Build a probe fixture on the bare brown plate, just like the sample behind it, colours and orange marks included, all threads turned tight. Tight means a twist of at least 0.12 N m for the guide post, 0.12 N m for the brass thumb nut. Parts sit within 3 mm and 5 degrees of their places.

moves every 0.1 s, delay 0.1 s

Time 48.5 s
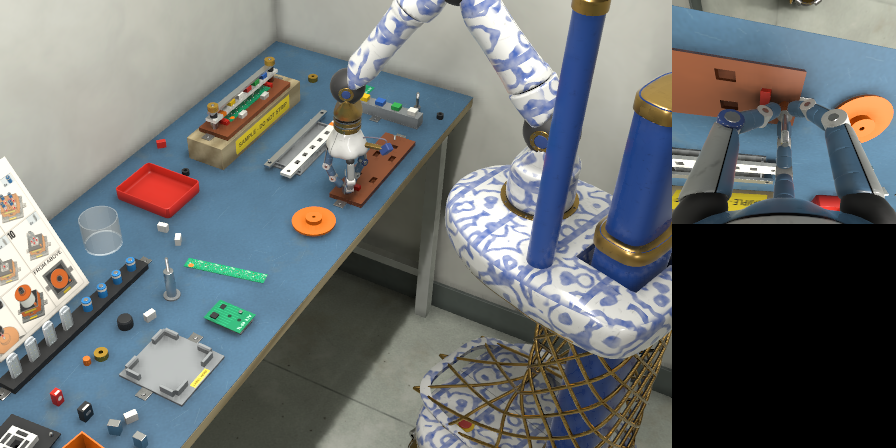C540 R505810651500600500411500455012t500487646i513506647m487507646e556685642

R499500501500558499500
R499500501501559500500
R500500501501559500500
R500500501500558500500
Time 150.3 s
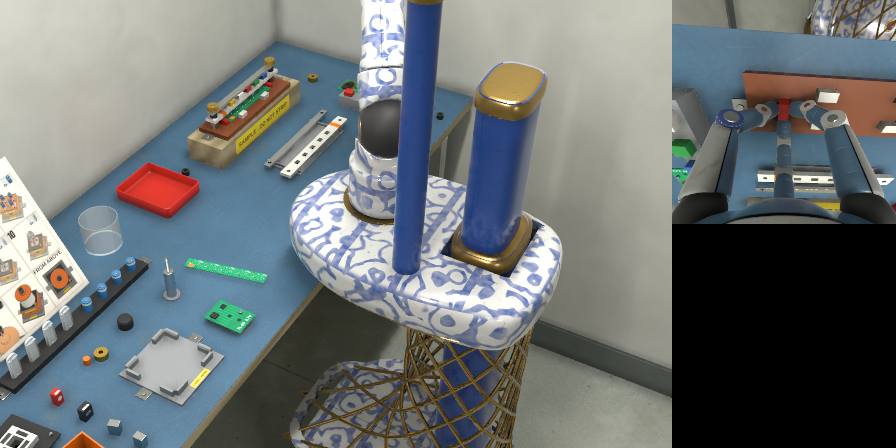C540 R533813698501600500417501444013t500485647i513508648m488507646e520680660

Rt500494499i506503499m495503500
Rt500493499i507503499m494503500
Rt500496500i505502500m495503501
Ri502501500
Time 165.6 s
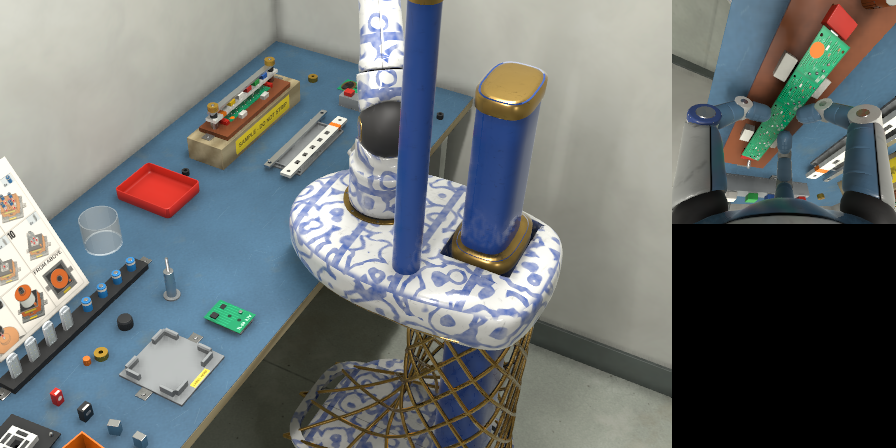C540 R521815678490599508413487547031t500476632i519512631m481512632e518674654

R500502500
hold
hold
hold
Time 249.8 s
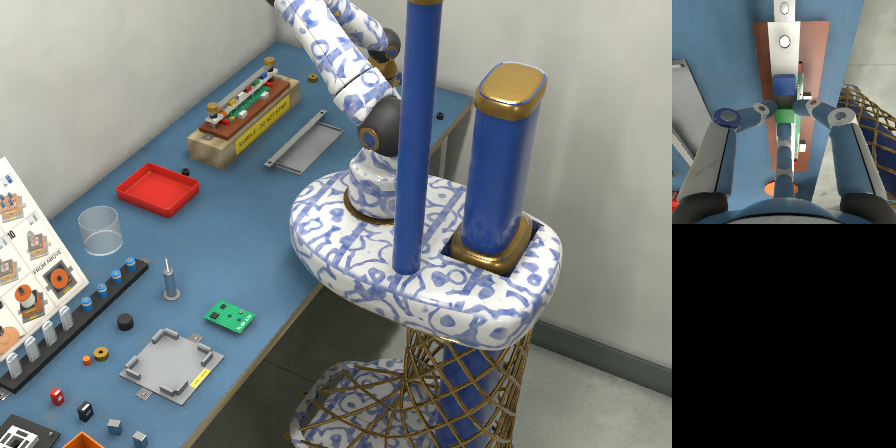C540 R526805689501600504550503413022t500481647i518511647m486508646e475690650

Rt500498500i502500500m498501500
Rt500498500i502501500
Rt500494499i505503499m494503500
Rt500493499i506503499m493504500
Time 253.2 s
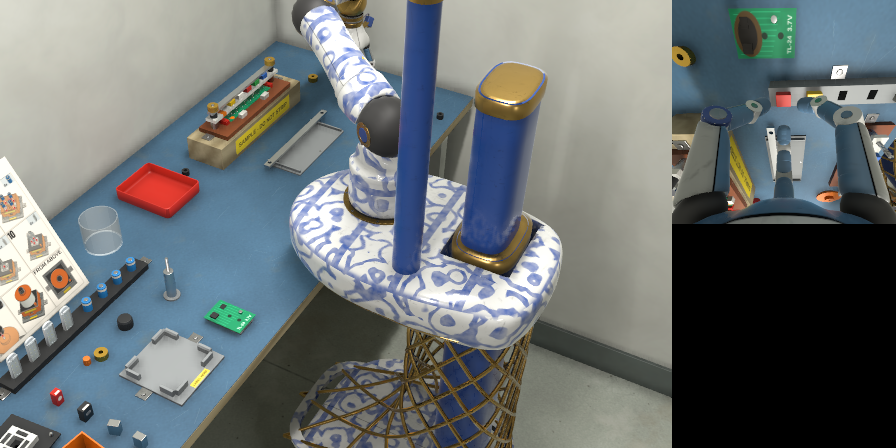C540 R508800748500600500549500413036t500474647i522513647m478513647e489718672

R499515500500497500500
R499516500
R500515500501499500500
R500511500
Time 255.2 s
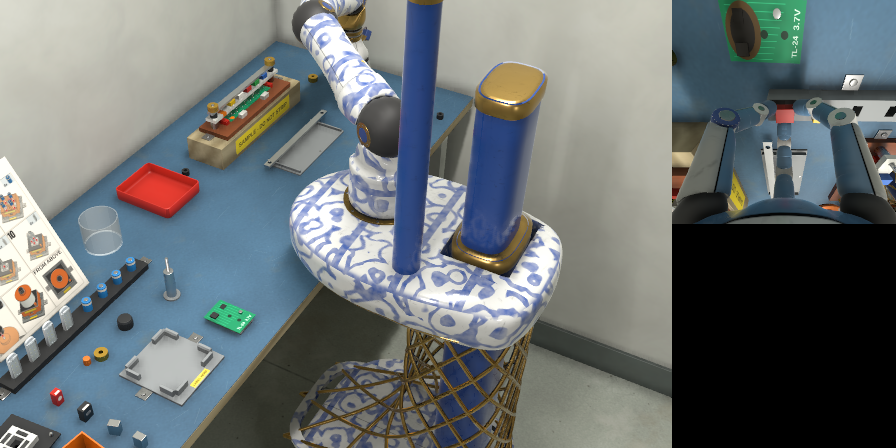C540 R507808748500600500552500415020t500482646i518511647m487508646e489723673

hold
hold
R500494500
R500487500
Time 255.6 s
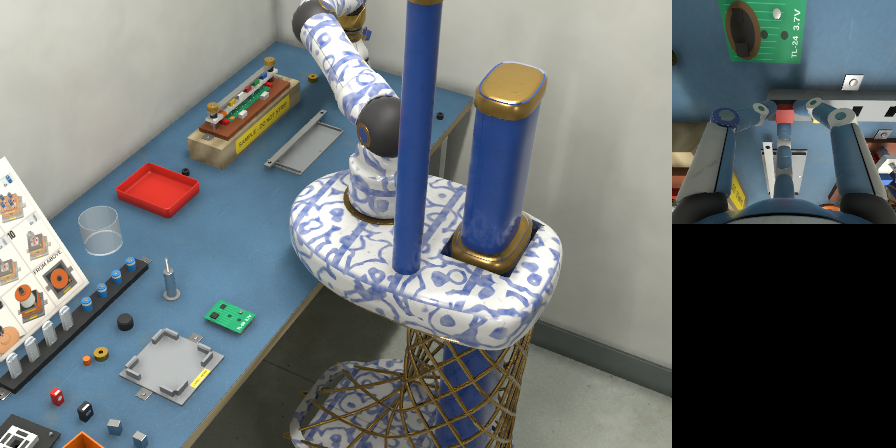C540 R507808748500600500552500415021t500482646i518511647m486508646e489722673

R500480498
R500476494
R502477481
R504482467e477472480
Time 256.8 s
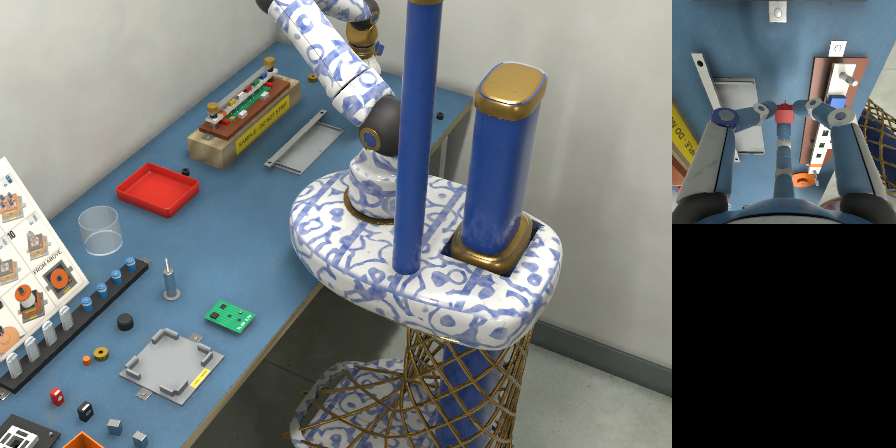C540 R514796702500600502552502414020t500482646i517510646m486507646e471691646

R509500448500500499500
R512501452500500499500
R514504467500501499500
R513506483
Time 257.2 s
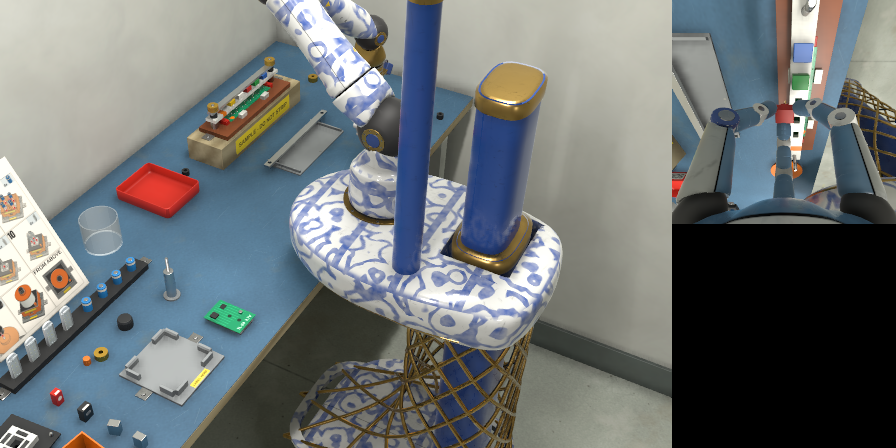C540 R519797683501600503551503414020t500482646i517510646m486507646e472682639

R509505494t500507497i491493495m508496496
Rt500506498i493493496m506497498
R501500500500500499500
hold
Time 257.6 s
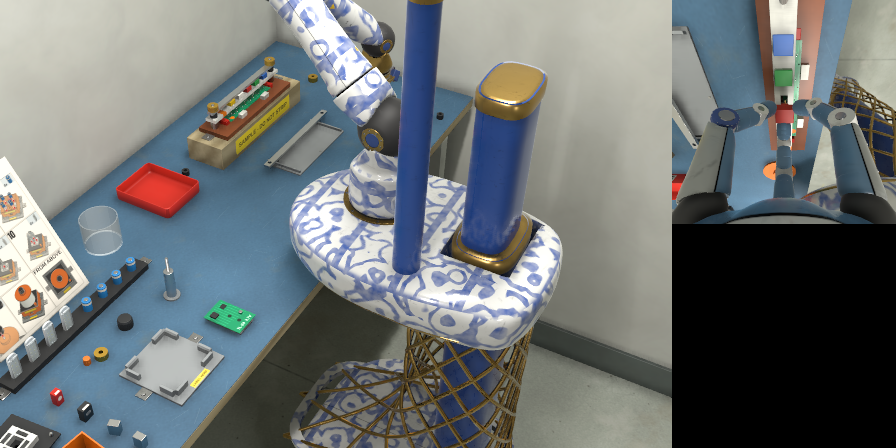C540 R522798681501600503551502414021t500481647i518510646m486508646e473682640

Ri492494496m506497497
R500500500
R500502500
R499504500501500500500
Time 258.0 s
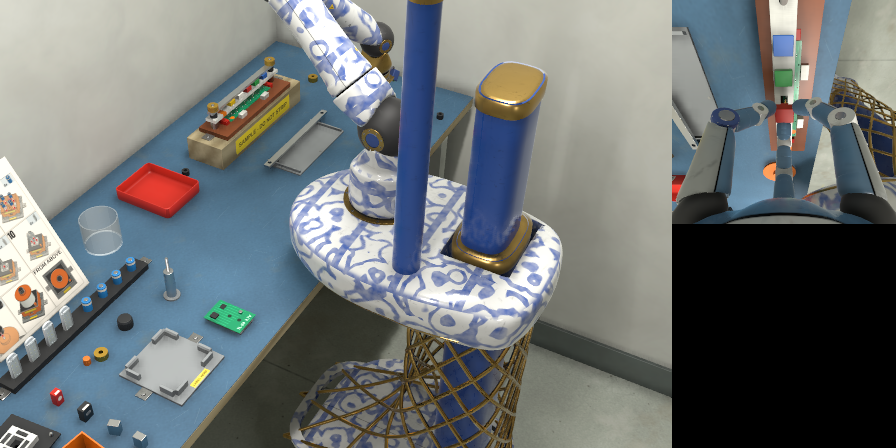C540 R522798681502600503551502414020t500481647i518510646m487508646e473683640

R499508500e498504503
R499511499501500500500e499506506
R500511499501500500500e500506506
R500508500e500505505
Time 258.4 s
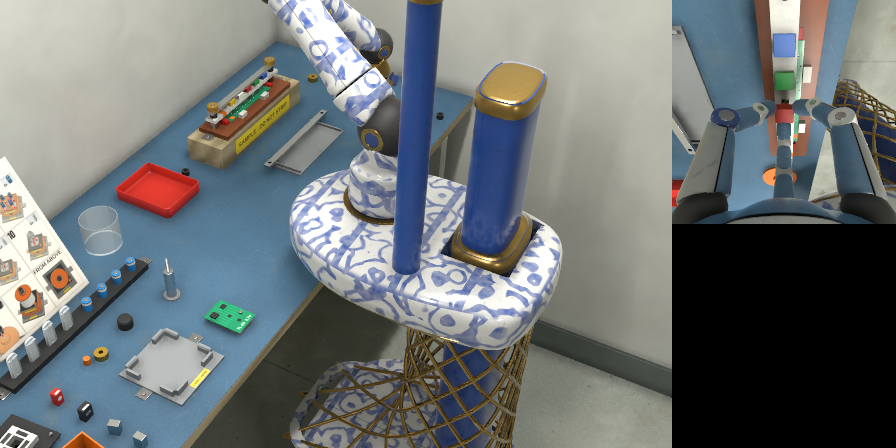C540 R521802681502600504551503414020t500481647i518510646m487508646e473685642

R500506500
R500505500
R500504500m505497498
R500503500
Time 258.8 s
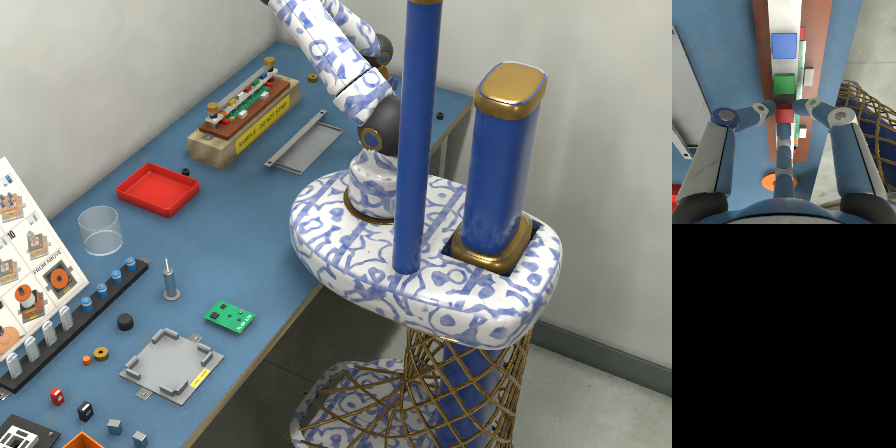C540 R521805681502600505551503414020t500481647i518510646m487508646e473686644

hold
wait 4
R500500500
R500501500t500506498i494495497m504497498
Rt500502499i498498499m501499499
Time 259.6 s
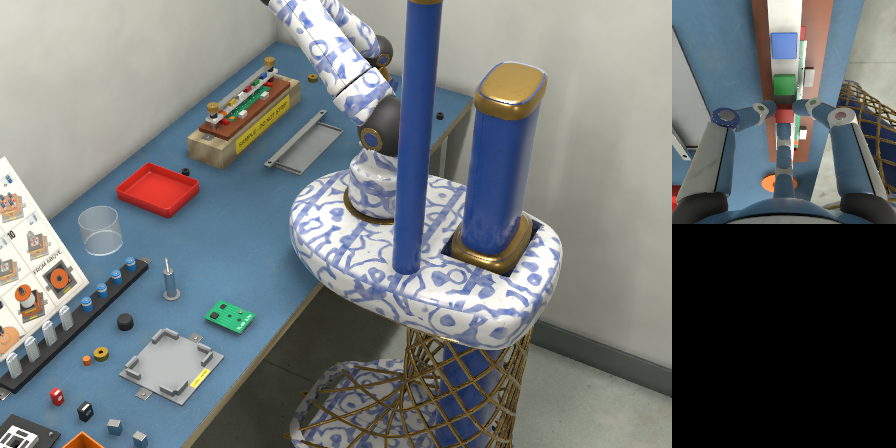C540 R521805681502600505551503414021t500481647i518510646m486508647e473687644

Rt500499500i501500500m499500500
Rt500499500i501501500m499501500
Rt500498500i501501500m498501500
Rt500498500i502501500m498501500
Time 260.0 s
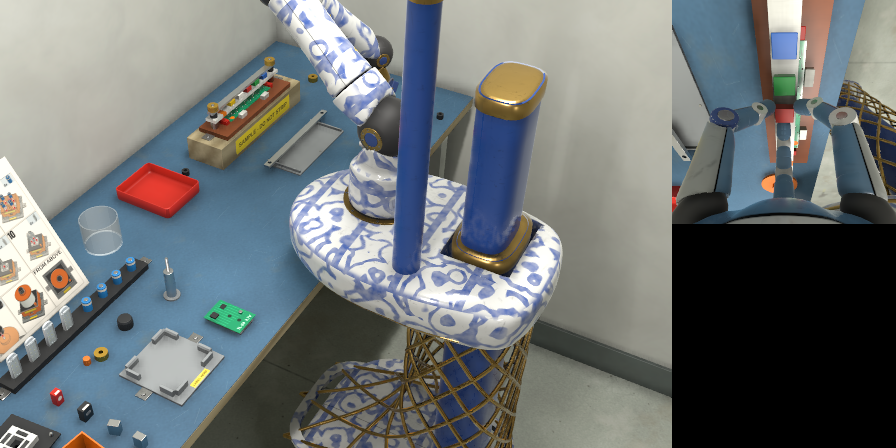C540 R521805681502600505551503414024t500480647i519511647m485508647e473687644

Rt500494500i505503500m494504500
Rt500494500i506503500m492505500
Ri503502500
hold
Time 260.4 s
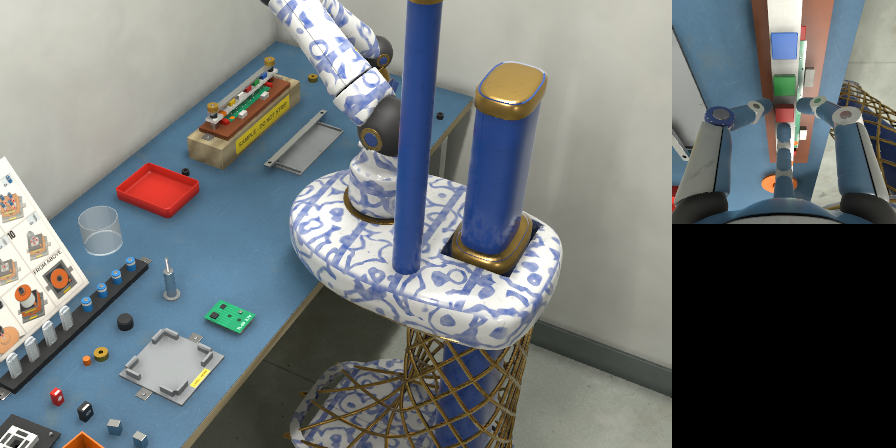C540 R521805681502600505551503414034t500475647i523513647m480511647e473687644

hold
hold
R500494500
R501488501
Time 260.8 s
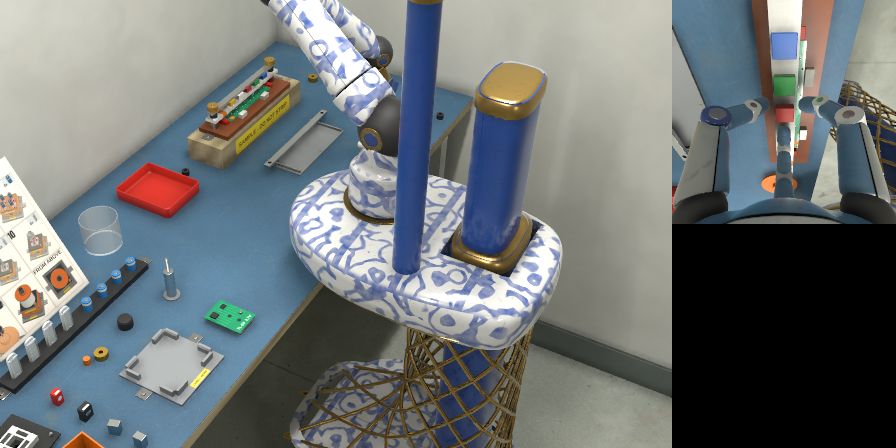C540 R521805681502600505551503414039t500473647i524514647m476514647e473686644

R506481509
R511476519t500501500m501500500
R518478530499500501500i499499500m501499500
R523484537498500501500
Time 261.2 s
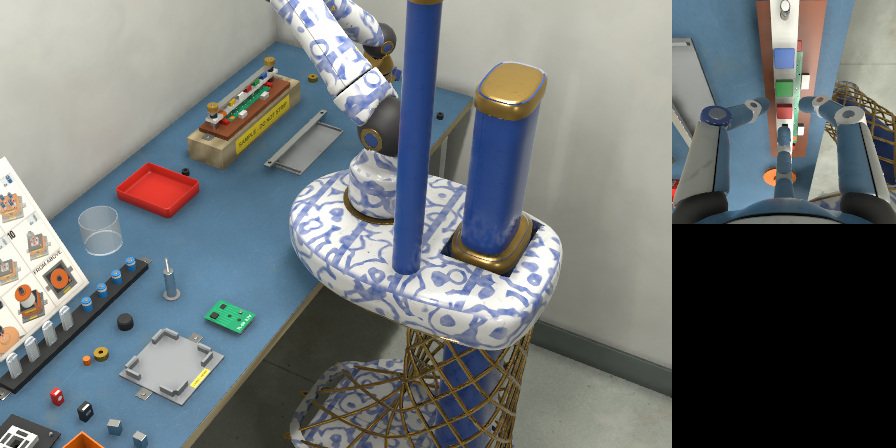C540 R524797687501600505551503414039t500473647i524514647m477514647e476684644

R526491543i499499500
R526497544499500500500e518522532
R527500544e521525533
R527502544500500501500e525524531
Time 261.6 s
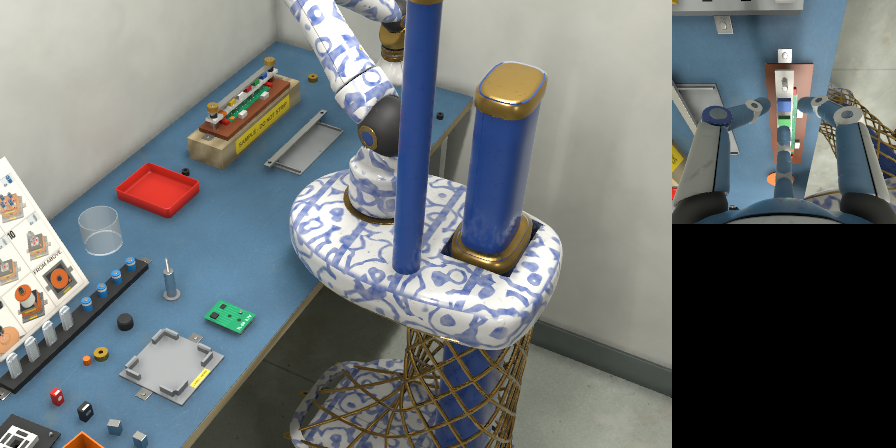C540 R535793705501600501551501414037t500474647i523513647m477513647e483692658

R526506543500500501500
R523510539500500500500
R518511530500500500500
R512510520
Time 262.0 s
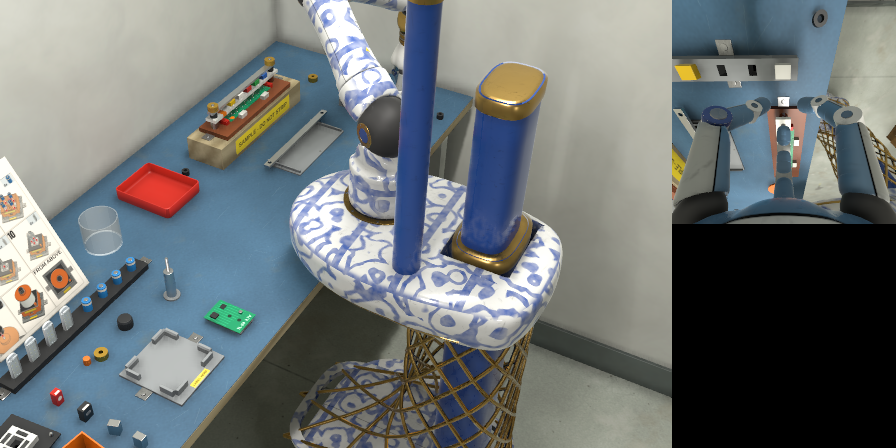C540 R545796722500600499551499414037t500474647i523513647m477513647e494703669

R506506511
R501503504
hold
hold
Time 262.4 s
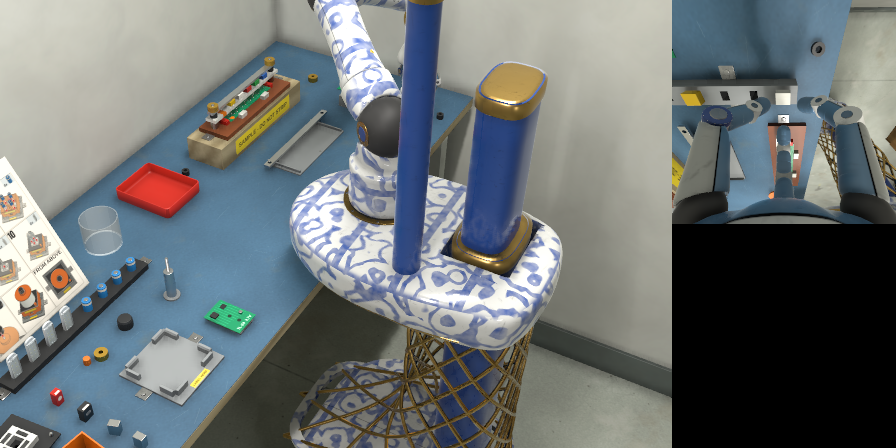C540 R547798726500600500551500414037t500474647i523513647m477513647e496705671

R500505501
R500511501500499500500
R500517501
R499520501
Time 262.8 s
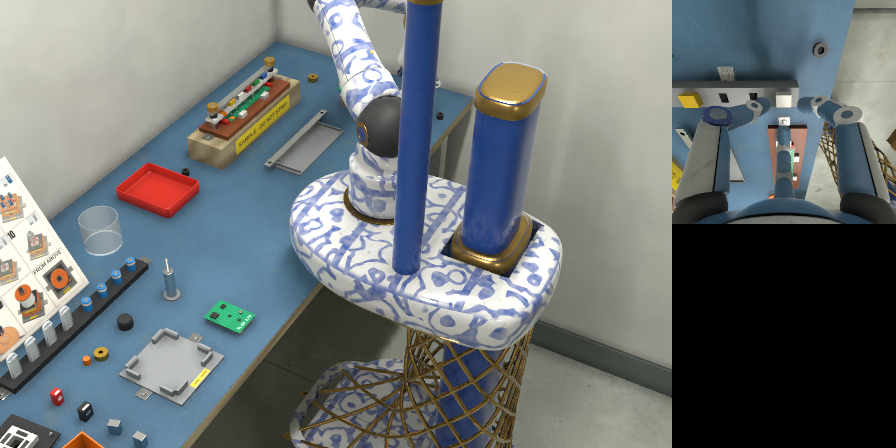C540 R547802726500600500552500414037t500474647i523513647m477513647e497707672

R499517501
R500512501
R500505500
hold
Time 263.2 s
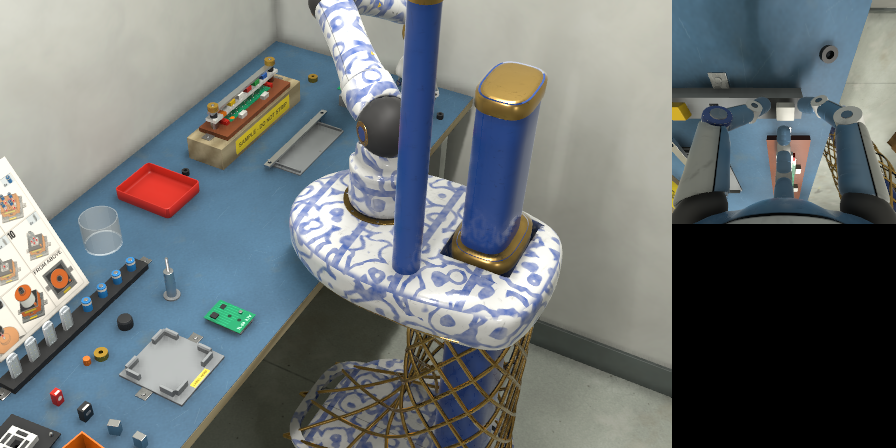C540 R547808726500600500552500414037t500474647i523513647m477513647e497710673

hold
Rt500504500i497499500m503499500
Rt500506500i496498500m505498500
Rt500506500i496498500m505498500
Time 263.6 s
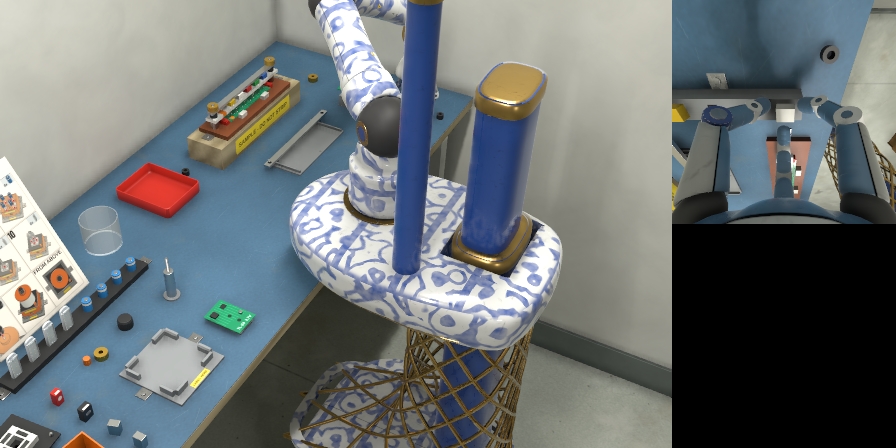C540 R547808726500600500552500414034t500476647i522513647m478512647e497710673

Rt500506500i496497500m505497500
Rt500506500i496497500m504497500
Rt500501500i499500500m504497500
Rt500500499m505497500
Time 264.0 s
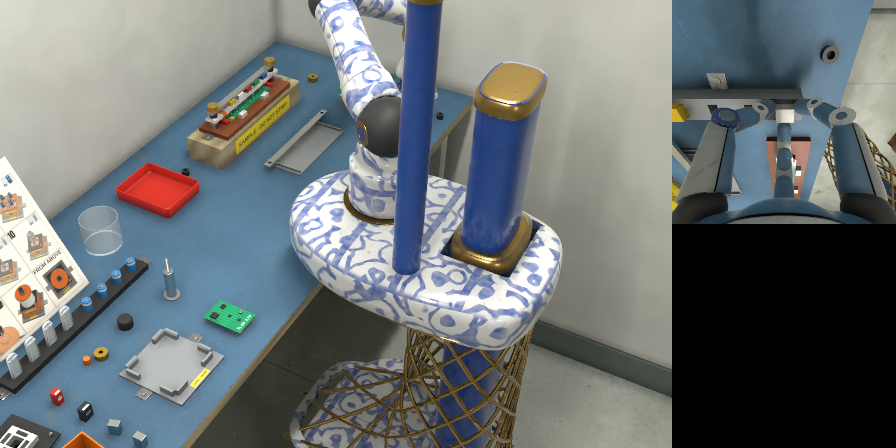C540 R547808726500600500552500414023t500481648i519511647m484509647e497710673

Ri500500499m505497500
Rt500505498i495497498m503499498
Rt500509497i491494496m505497496
Rt500509497i490493496m506497496
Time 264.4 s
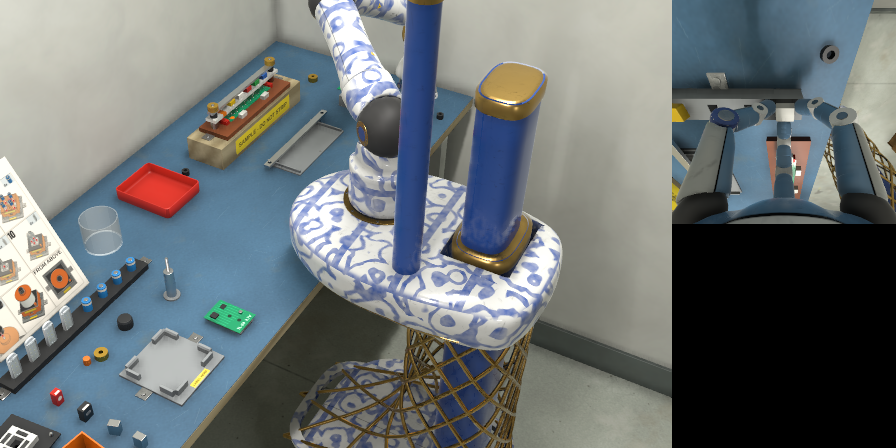C540 R547808726500600500552500414021t500482647i518511647m487508647e497710673

hold
hold
R500494500i491492496m506496497
R500488500t500508497
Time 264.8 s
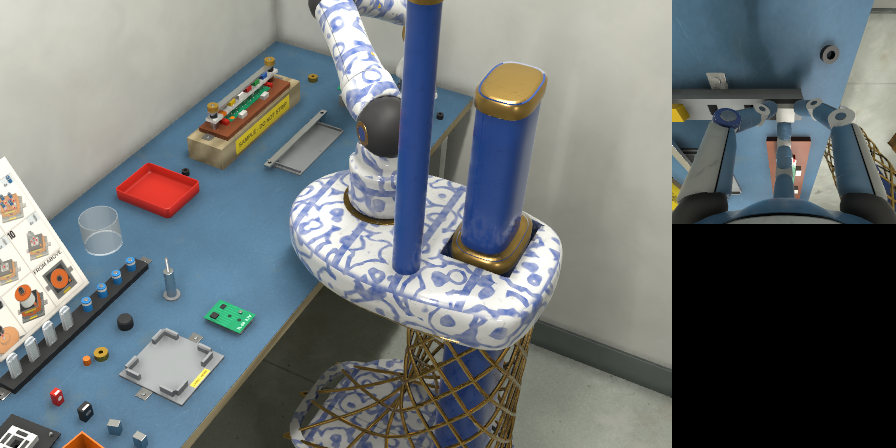C540 R547808726500600500552500414020t500483647i517511647m487508646e497710673

R500480498i491492495e496491496
R499475494m507496497
R494477482
R490481468t500509496i490491494m508496496
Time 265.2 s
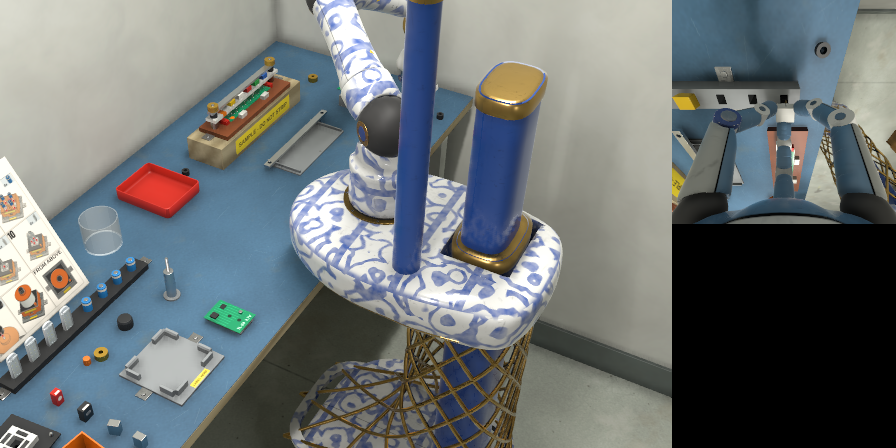C540 R546799724500600500551500414019t500483647i517511647m487507646e494703669

R487485456
R486489450t500510496i489490494m508495495
R485493447e479474472
R484495447e480477471
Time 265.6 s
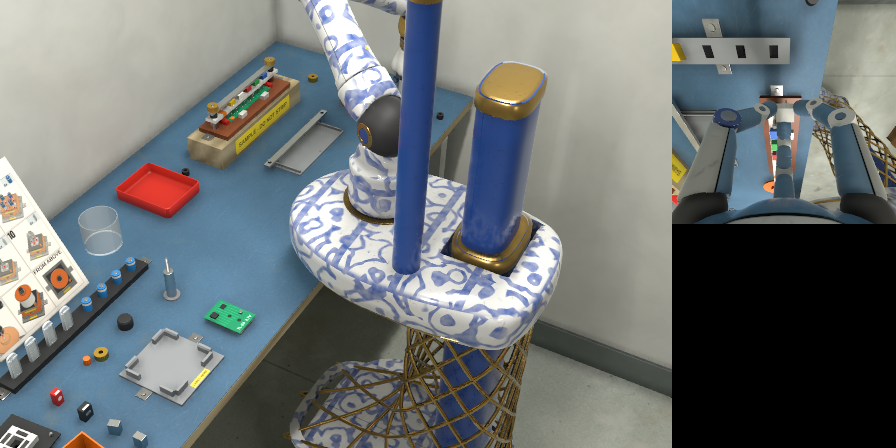C540 R541794706500600501551501414019t500483647i517511647m488507646e486690658

R484497447499499500500m508496496e483477470
R484499448
R480500451500500500500
R475500457500500499500
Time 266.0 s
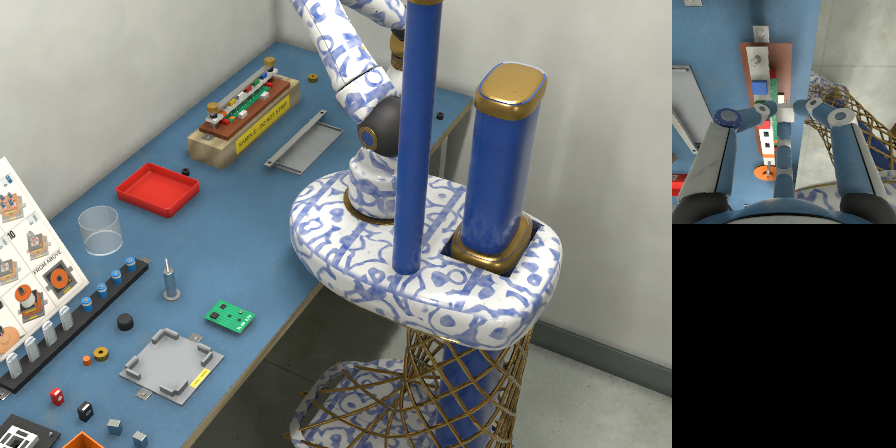C540 R535793684500600502552502415019t500483647i517511647m488507645e481680644

R466503472
R461507487500500499500
R467512496
R478513499500500499500e485509494
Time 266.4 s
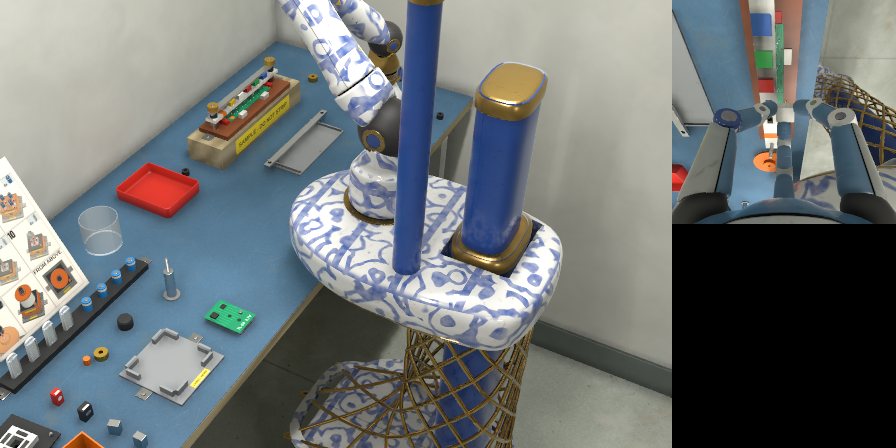C540 R521795674501600503552502415019t500483647i518511647m488507645e473678633

R489509500e491507499
Ri489490494m507496497e497502500
hold
hold
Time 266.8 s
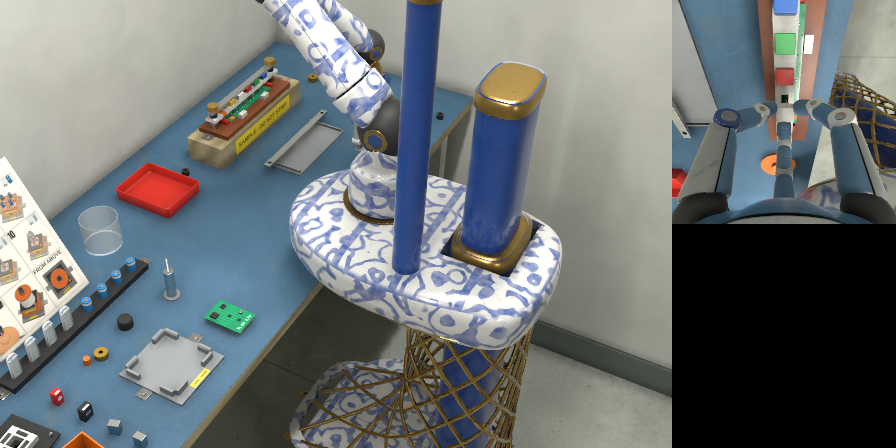C540 R517798673502600503552502415019t500483647i518510647m488507646e470680633

R500501500501501501500
R500504500
R500508500501501500500
R500511500501501500500
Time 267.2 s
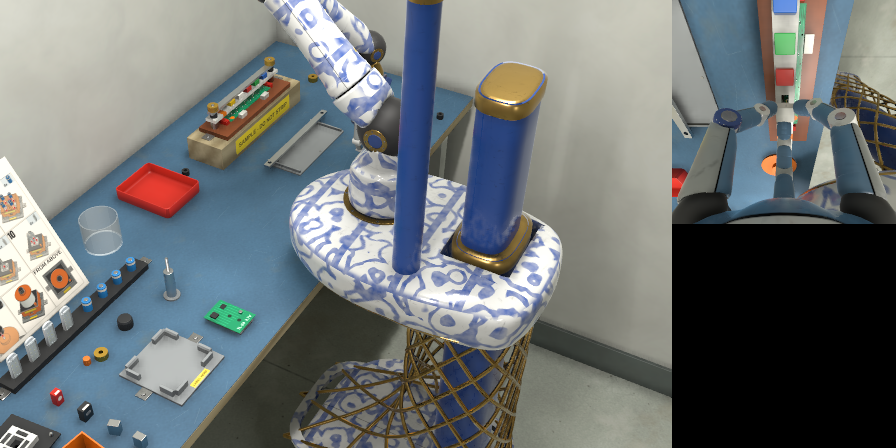C540 R517799673501600504551503414019t500483647i518510647m488507646e471680634

R500511500
R500508500
R500507500
R500505500m506496497
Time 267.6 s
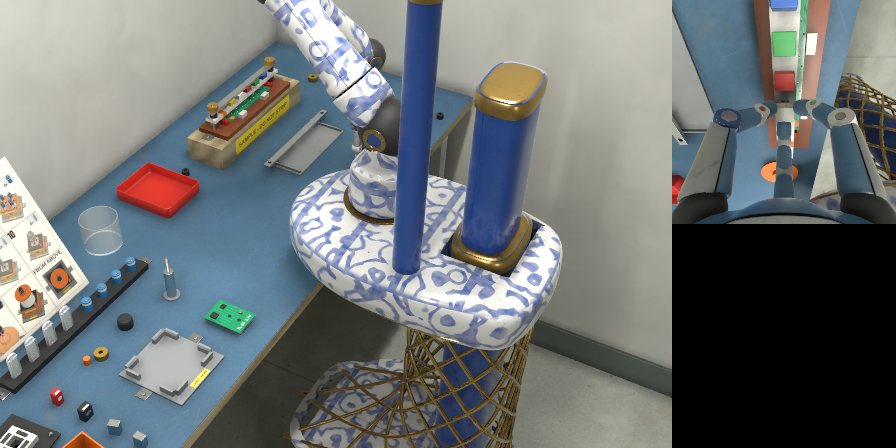C540 R517803673501600505550503414019t500483647i518510647m488507646e471682637

R500504501
R500503500
hold
R500500500
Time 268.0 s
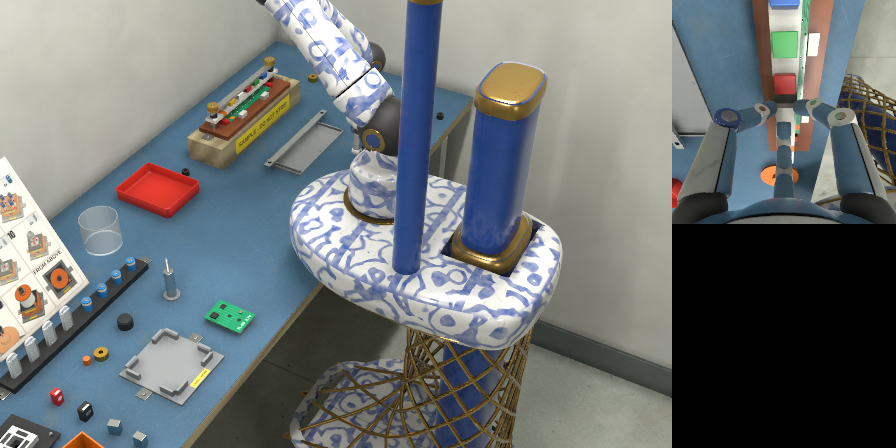C540 R517805673501600505551503414019t500483647i518510647m488507646e471683638

hold
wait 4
R500501500t501508497i492492496m504497498
Rt500503499i497497499m501499500
Rt500499500i501500500m499500500
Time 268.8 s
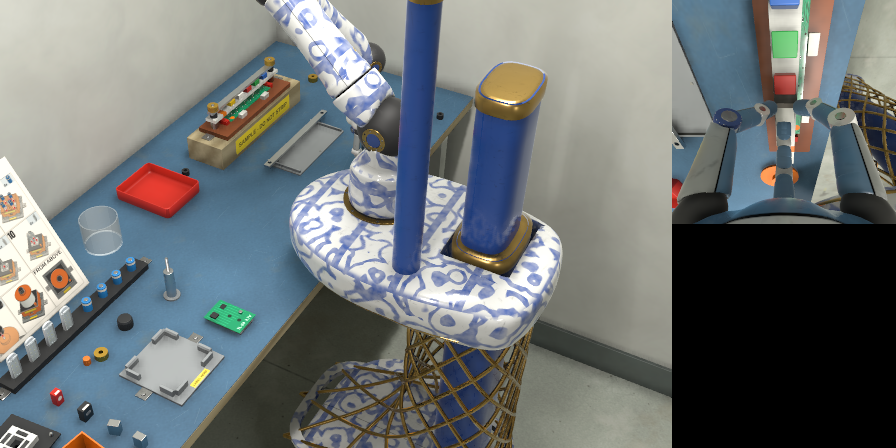C540 R517805674501600505550504414019t500482647i518510647m487507646e471683638

Rt500499500i501501500m499501500
Rt500498500i501501500m498501500
Rt500498500i502501500m498501500
Rt500494499i505502499m494504500
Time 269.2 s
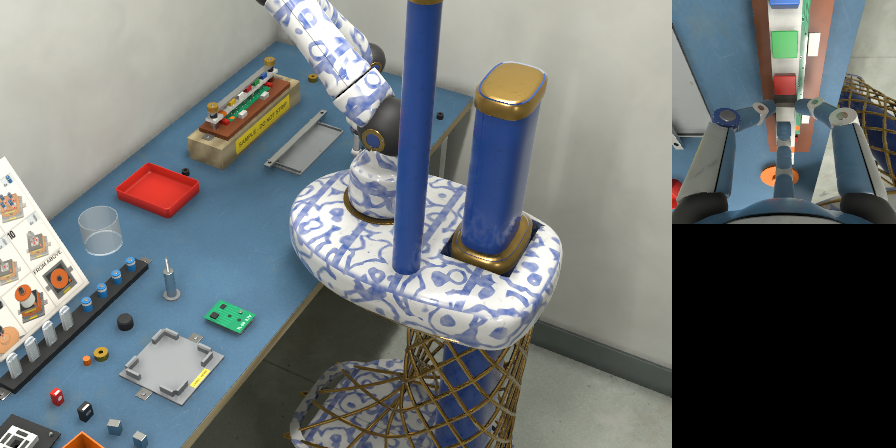C540 R517805674501600505550504414024t500480647i519512647m486508646e471683638

Rt500493499i506503499m492505500
Ri504502499
Ri501500500m495503500
hold
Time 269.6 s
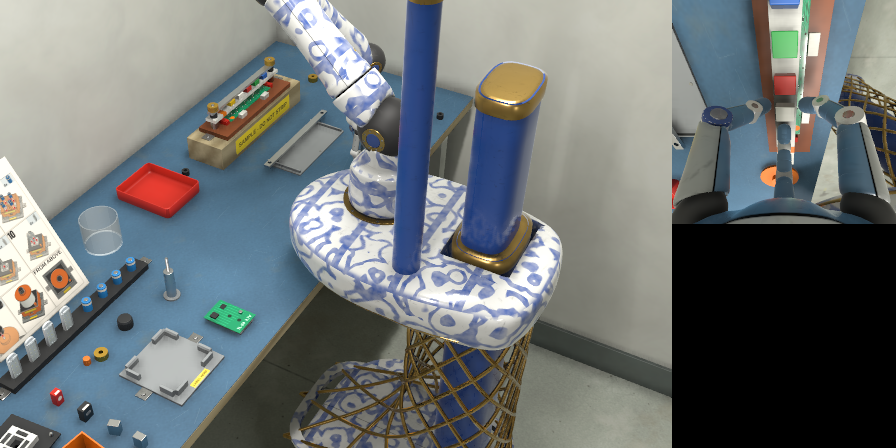C540 R517805674501600505550504414037t500473647i524514646m479513646e471683638

hold
R500494500
R500487502
R501481513
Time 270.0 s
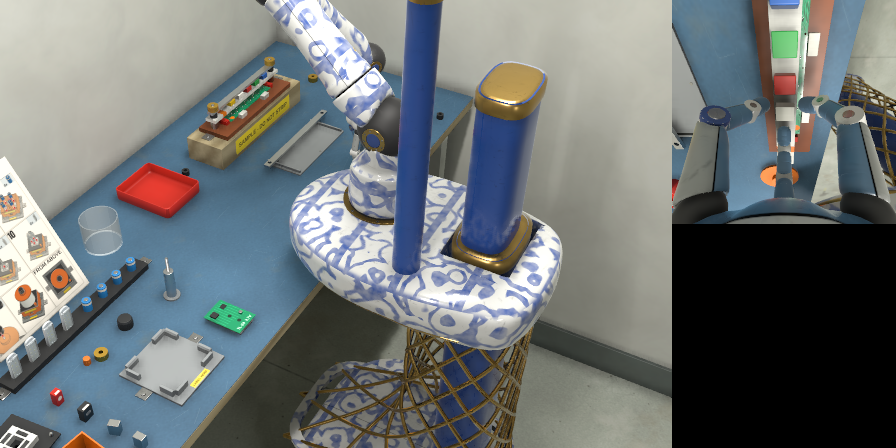C540 R517804674501600505550504414038t500473646i524513646m477514646e471682637

R501479526
R501485540499500500500t500504499i496498499m504497499
R502493549t500501500i499500500m501499500e499520522
R502498554499500500500t500502499i497498499m503498499e501525529
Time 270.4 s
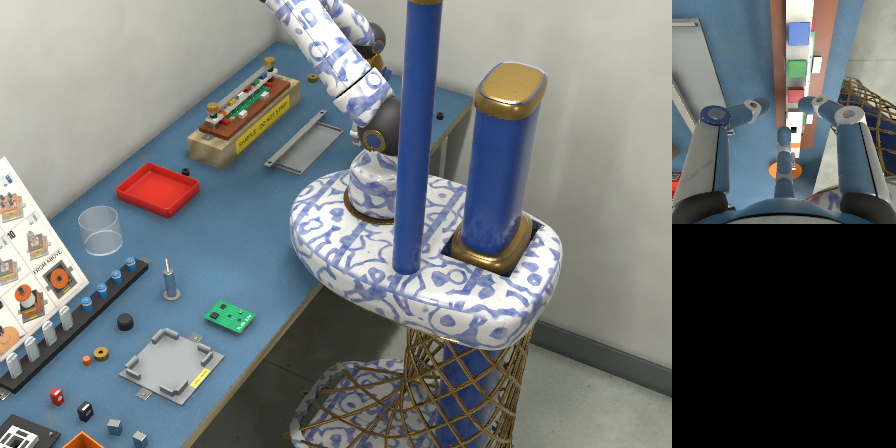C540 R517797686501600504551503414035t500475646i522513646m478513646e471685640

R502499555499500501500t500499501i501500501m499501501e505525530
R502500554
R502500555500501501500
R502500555500501501500
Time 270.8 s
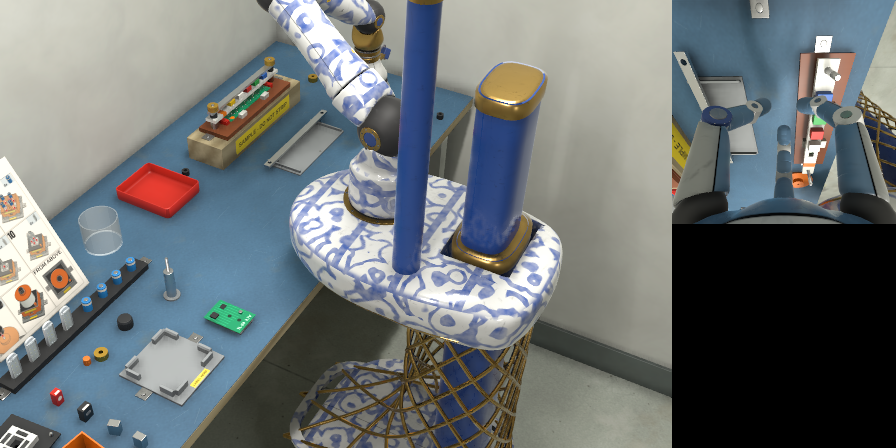C540 R517796709501600502550501414036t500474647i523513647m478513647e474696653

R502501555500500501500
R502502555500500501500
R501502552
R501504541501500501500
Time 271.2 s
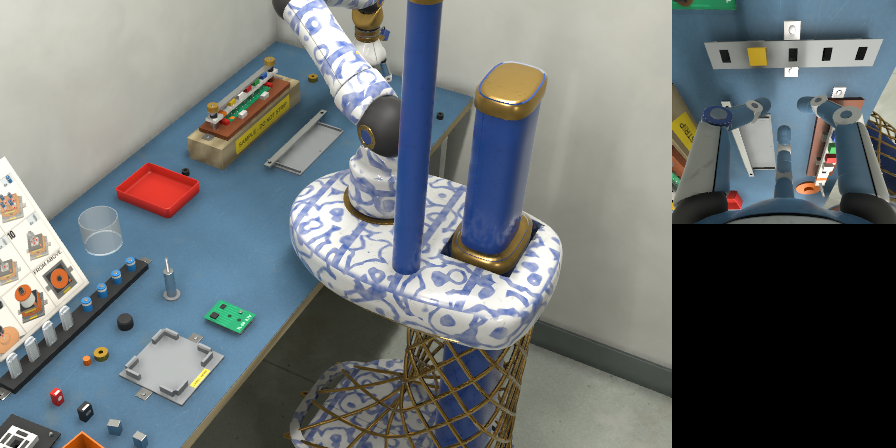C540 R518797732501600499550499413036t500474647i523513647m478513647e484708666

R501506528
R500504515
hold
hold
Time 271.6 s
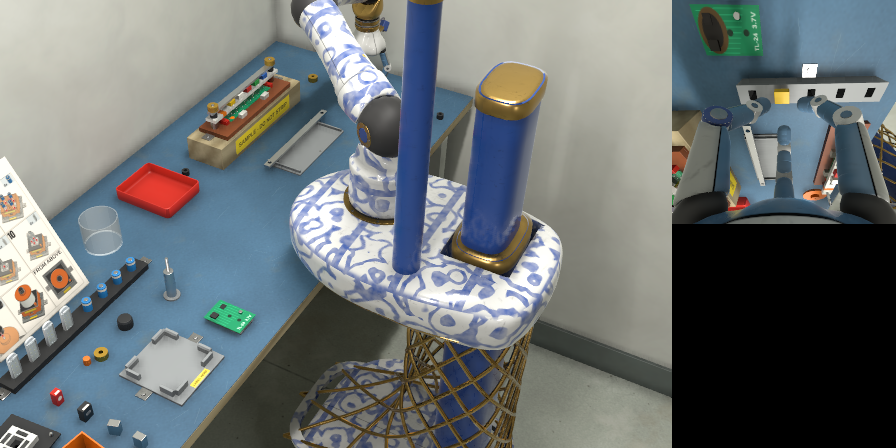C540 R518798742500600499550499413036t500474647i523513647m478513647e489713670

hold
R500504501
R500508501500499500500
R499512501500498500500
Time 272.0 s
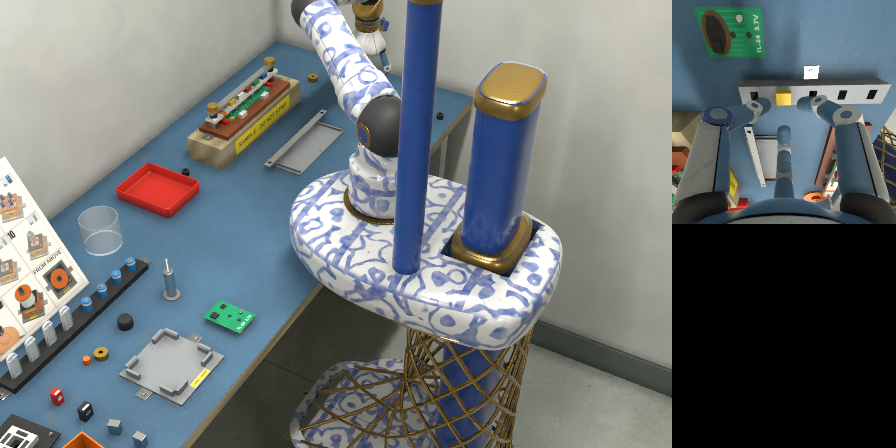C540 R518799742500600500550500413036t500474647i523513647m478513647e489713671

R499515501500498500500e499510502
R500515501e499512503
R500515500
R500511500
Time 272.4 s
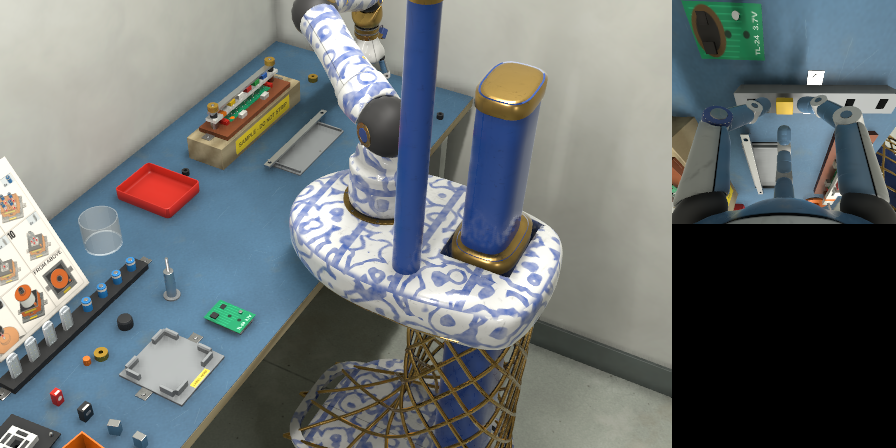C540 R517806743500600500552500414036t500474647i523513647m478513647e489718672

R500507500
hold
hold
Rt500504500i497499500m503498500
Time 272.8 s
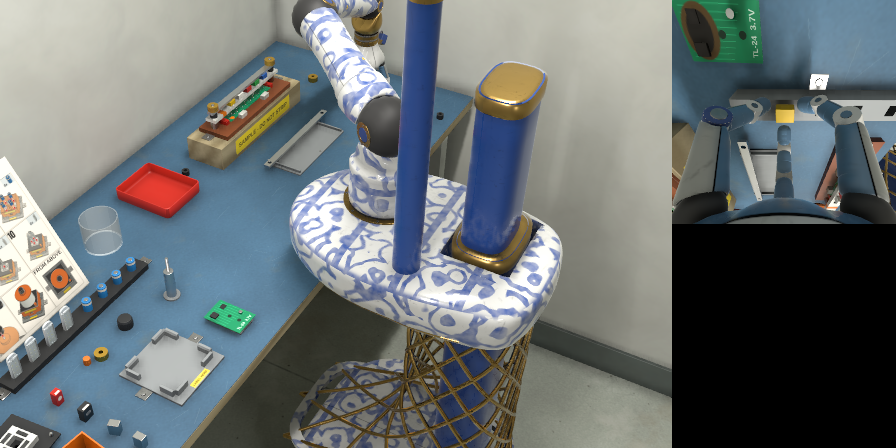C540 R517808743500600500552500414036t500474647i523513647m478513647e489719672

Rt500506500i495497500m505497500
Rt500506500i495497500
Rt500506500i495497500m505497500
Rt500506500i494497500m505497500
Rt500501499i499500499
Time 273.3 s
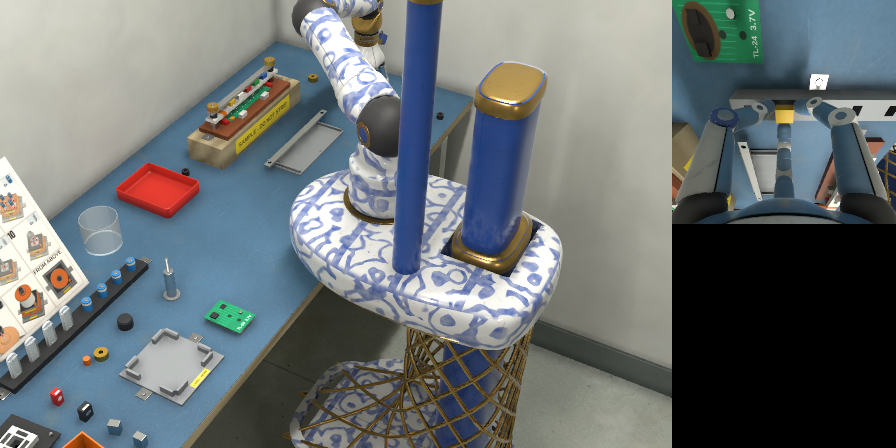C540 R517808743500600500552500414024t500481647i518510647m483510647e489719672

Rt500500499
Rt500506497i493496496m505497497
Rt500510496i489493495m508495495
Rt500509497
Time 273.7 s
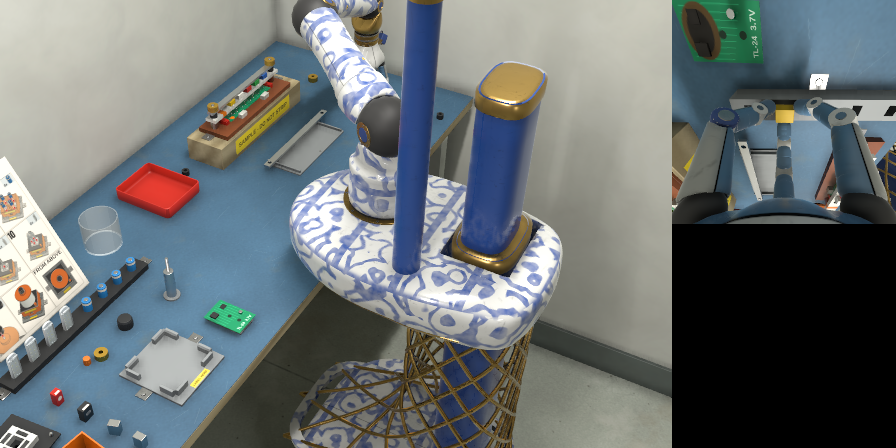C540 R517808743500600500552500414023t500481647i518511647m485509647e489719672

hold
Rm507496497
hold
Ri491493496
